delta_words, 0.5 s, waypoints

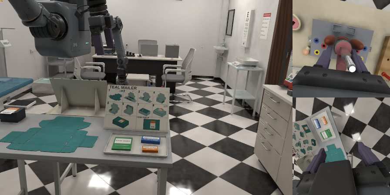R -152 100 984, 17 97 16, -21 19 -96, 94. L -176 575 2056, 2 96 29, 100 0 -7, 52. Base. Camera 681, 1 28 96, 100 -4 0

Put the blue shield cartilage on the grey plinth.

R right 0 L left 3 up 30 near 1 tipaway 0 B500500500
